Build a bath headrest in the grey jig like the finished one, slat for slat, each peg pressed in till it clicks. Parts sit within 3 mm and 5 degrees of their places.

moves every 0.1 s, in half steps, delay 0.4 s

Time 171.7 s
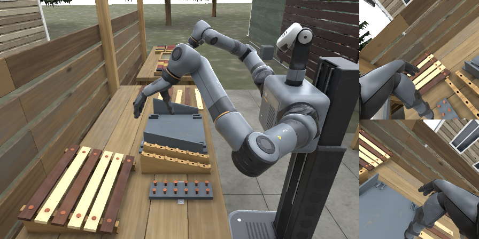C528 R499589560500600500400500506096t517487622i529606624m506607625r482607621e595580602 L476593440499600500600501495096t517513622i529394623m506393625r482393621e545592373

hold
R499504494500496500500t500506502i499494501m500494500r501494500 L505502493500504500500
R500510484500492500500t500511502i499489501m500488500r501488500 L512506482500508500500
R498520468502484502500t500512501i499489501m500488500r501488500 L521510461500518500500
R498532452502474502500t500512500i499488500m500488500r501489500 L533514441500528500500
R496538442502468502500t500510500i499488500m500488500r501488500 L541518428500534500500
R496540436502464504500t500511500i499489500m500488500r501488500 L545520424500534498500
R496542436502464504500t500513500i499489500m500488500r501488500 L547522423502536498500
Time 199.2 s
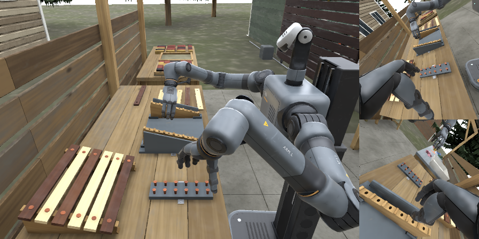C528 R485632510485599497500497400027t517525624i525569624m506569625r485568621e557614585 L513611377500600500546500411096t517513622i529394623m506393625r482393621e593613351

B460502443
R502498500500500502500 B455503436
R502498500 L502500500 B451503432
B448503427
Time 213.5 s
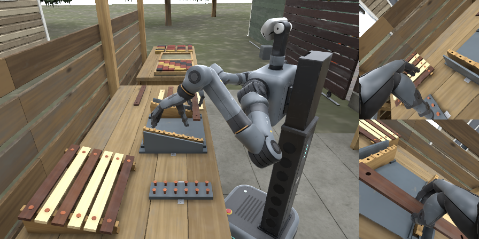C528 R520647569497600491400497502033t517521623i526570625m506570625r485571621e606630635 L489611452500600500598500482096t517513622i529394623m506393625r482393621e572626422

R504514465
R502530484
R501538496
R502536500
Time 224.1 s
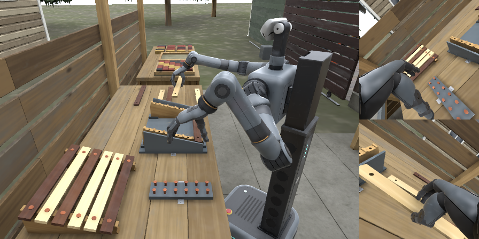C528 R494643653500600492400500506033t517522623i526572624m506571625r485570621e605612642 L505611425500600500598500482096t517513622i529394623m506393625r482393621e584632425

R516500391498498502500
R518500389
R516500391500498500500
R516500391
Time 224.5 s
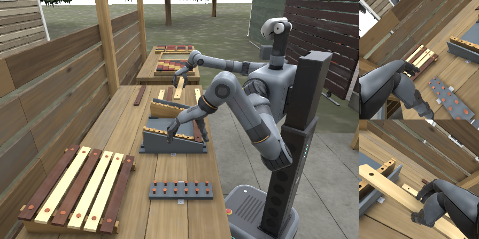C528 R497641630499600492400499505033t517522623i526572624m506571625r485570621e609615643 L505611425500600500598500482096t517513622i529394623m506393625r482393621e584632425

R516498393500498500500
R518500393e476506485
R518498391498498502500e471504482
R518498391498496502500
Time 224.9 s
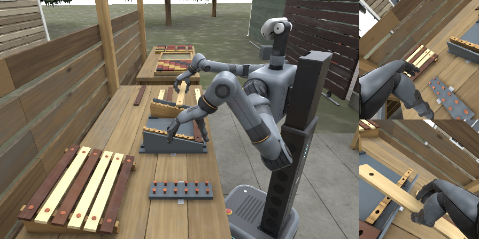C528 R501640606498600492400498504033t517522623i526572624m506571625r485570621e608619641 L505611425500600500598500482096t517513622i529394623m506393625r482393621e584632425

R516500391
R516500391
R518500391500498500500
R517500395t500521495i499490498
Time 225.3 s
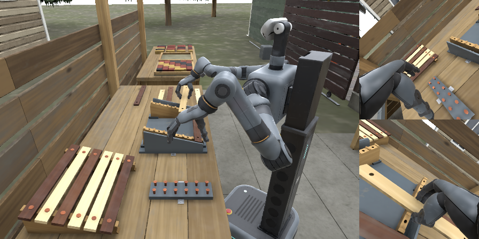C528 R504640582497600492400497503033t517522623i526572624m506571625r485570621e601620637 L505611425500600500598500482096t517513622i529394623m506393625r482393621e584632425

R515504413
R512510434498498502500
R507526461
R504542481
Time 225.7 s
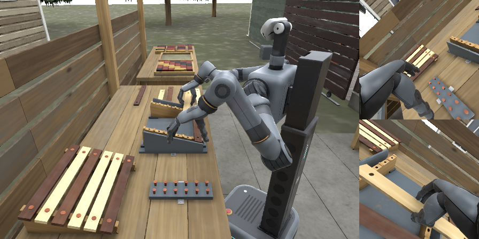C528 R508641559497600492400497502033t517522623i526572624m506571625r485570621e591621629 L505611425500600500598500482096t517513622i529394623m506393625r482393621e584632425

R501546494
R500540500e506510501
R500524500
hold
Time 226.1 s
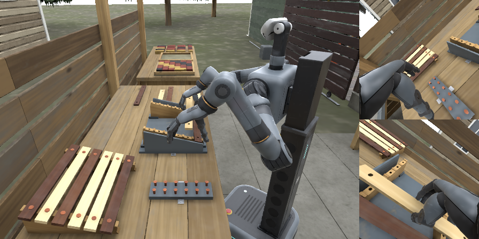C528 R509646548496600491400496501033t517522623i526571624m506570625r485570621e588624624 L505611425500600500598500482096t517513622i529394623m506393625r482393621e584632425

hold
hold
hold
R498512500500498502500
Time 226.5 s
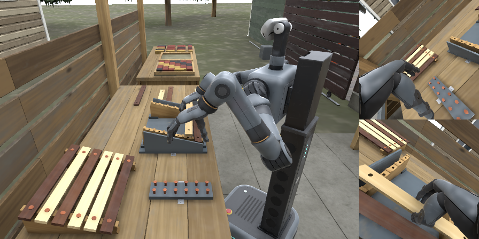C528 R509652548496600491400496501033t517522623i526571624m506570625r485570621e589626624 L505611425500600500598500482096t517513622i529394623m506393625r482393621e584632425

R498524502499494504500
R496528502
R494524501
R494520499
R494514501
R496506501
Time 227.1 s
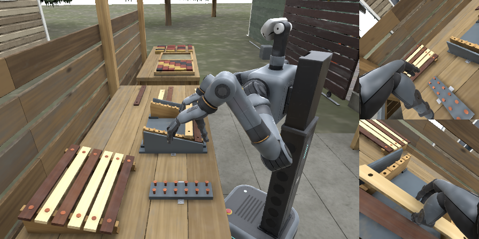C528 R509655548494599491400494498033t516522623i526571624m506570625r485570621e591628625 L505611425500600500598500482096t517513622i529394623m506393625r482393621e584632425

R496500501
R496498501
hold
hold
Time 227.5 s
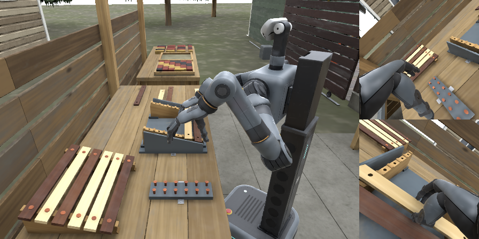C528 R507659548494599491400494498033t516522623i526571624m506570625r485570621e591629624 L505611425500600500598500482096t517513622i529394623m506393625r482393621e584632425

Rt501516497i500494498m500493498r500498500
Rt500506499i500498499m500498499r500499500
Rt500499500i500501500m500501500r500501500
Rt500499500i500501500
Rt500499500i500502500m500502500r500502500
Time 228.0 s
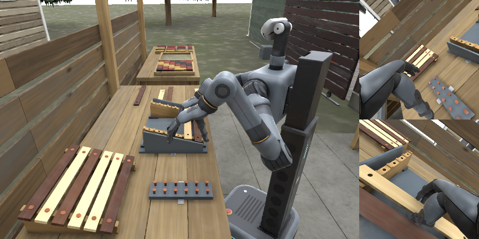C528 R507659548494599490400494498033t516521623i526571624m506570625r485570621e591629624 L505611425500600500598500482096t517513622i529394623m506393625r482393621e584632425

Rt500499500i500503500m500503500r500503500
Rt500497500i500504501m500504500r500504500
Ri500502500
Rt500498500i500501500m500503500r500503500
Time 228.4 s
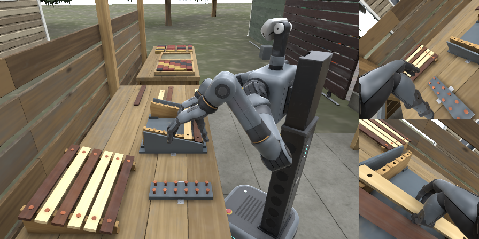C528 R507659548494599491400494498037t516518624i526572624m506572625r485571621e591629624 L505611425500600500598500482096t517513622i529394623m506393625r482393621e584632425

Rt500499500
R500498500m500501500
R500484500
R503466506t500497500i500503500m500502500r500503500
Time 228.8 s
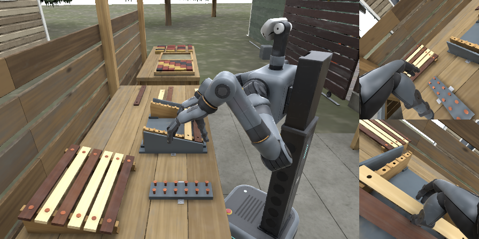C528 R507659548494599491400494498043t516517624i526575624m506576625r485576621e591629624 L505611425500600500598500482096t517513622i529394623m506393625r482393621e584632425

R506458529i500504500m500503500r500504500
R512460559m500503500
R517470585i500502500
R521486602e562486557
R520492610
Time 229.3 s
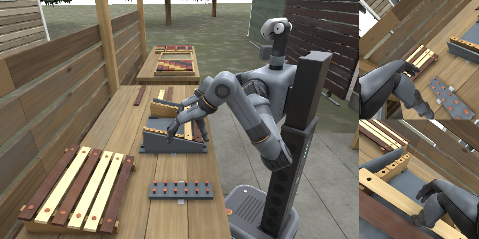C528 R507654549494599490400494498046t516515624i526577624m506578625r485578621e591627626 L505611424500600500598500482096t517513622i529394623m506393625r482393621e584632425

R520494608500500498500
R520496604
R520496604502500498500
R520498606501500496500
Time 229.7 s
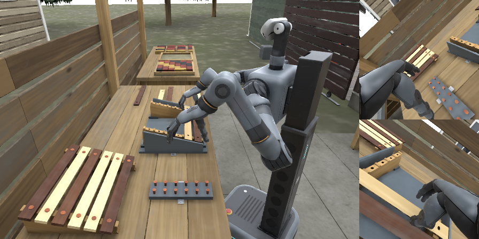C528 R511649569494599490400494498049t516514624i527579624m506580625r484580621e604624637 L505611425500600501598500482096t517513622i529394623m506393625r482393621e584632425

R520498606
R520500608502502498500
R520500606502502498500
R522504606e550472516
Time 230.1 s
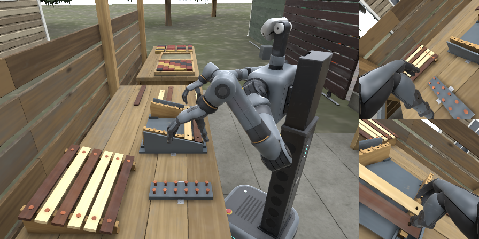C528 R515648592496599491400495498050t516514624i527579624m506580625r484580621e619621645 L505611425500600501598500482096t517513622i529394623m506393625r482393621e584632425

R520506606499500496500e544474512
R520510606
R520516606502502498500
R520520606
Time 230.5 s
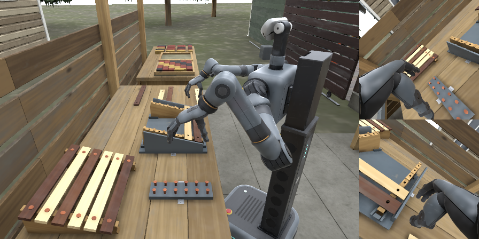C528 R520648616497600491400497499050t516514624i527579624m506580625r484580621e632617649 L505611425500600501598500482096t517513622i529394623m506393625r482393621e584632425

R520526604
R519530602500500498500
R519534600
R518542588
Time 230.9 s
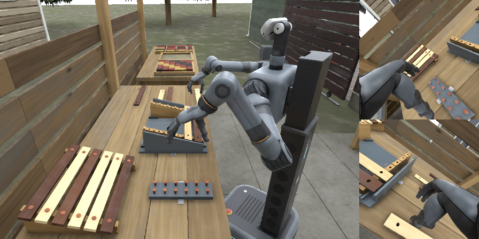C528 R525651639499600491400499499050t516514624i527579624m506580625r484580621e640614650 L505611425500600500598500482096t517513622i529394623m506393625r482393621e584632425

R515550571
R508546543
R502538516
R500524500
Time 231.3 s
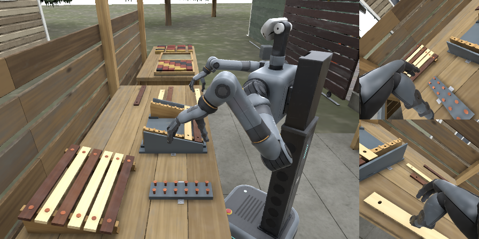C528 R529658661500600491400500499050t516514624i527579624m506580625r484580621e641615650 L505611425500600500598500482096t517513622i529394623m506393625r482393621e584632425

hold
hold
hold
hold
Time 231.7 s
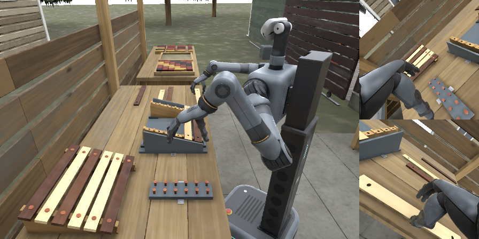C528 R531667669500600491400500499050t516514624i527579624m506580625r484580621e641619649 L505611425500600500598500482096t517513622i529394623m506393625r482393621e584632425

R500516502502500500500
R500534502t501503500i500497500m500497500r500497500
R500540500i500499500m500499500r500496500
R500534500500502500500t501511499i500495500m500497499
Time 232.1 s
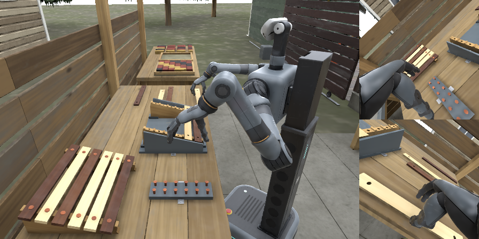C528 R531668669500600491400500499050t516514624i527579624m506580625r484580621e641619649 L505611425500600500598500482096t517513622i529394623m506393625r482393621e584632425

R500524500t500501500i500499500m500499500r500498500e498500500
Rt500508499i500495500m500496500e498494502
Rt500498500i500499500m500498500
Rm500499500
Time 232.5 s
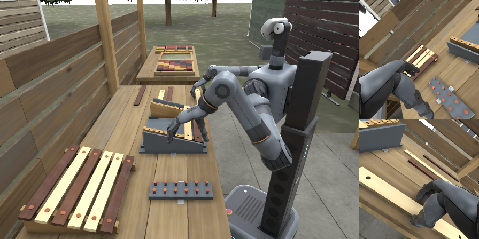C528 R531675669501600492400501500043t517518624i526577624m506578624r485577621e640622649 L505611425500600500598500482096t517513622i529394623m506393625r482393621e584632425

Rm500496500r500495500
hold
Rm500496500r500495500
Rm500496500r500495500
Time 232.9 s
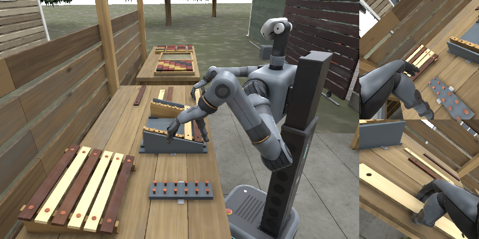C528 R531676669500600492400500500039t517520623i526575624m506575624r485576621e640621649 L505611425500600500598500482096t517513622i529394623m506393625r482393621e584632425

R502502500m500496500r500495500
Rm500496500r500501500
Rm500496500r500501500
Rt500504500i500498500m500501500r500499500
